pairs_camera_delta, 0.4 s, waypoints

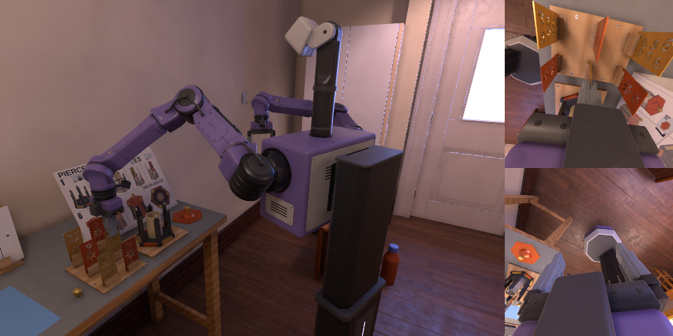R 40 -90 1285, -1 94 33, 98 -6 19, 94. L -451 204 893, -1 94 33, -87 -17 47, 1. Base. Camera 607, 1 -94 -33

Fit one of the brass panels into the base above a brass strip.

R: position x=+0 y=+0 z=+0 | L: position x=+8 y=-85 z=-12 rotation rx=-0.1 ry=+13.5 rz=+5.0 grip=-1 | base forward=+0 left=+0 turn_left=+0.0
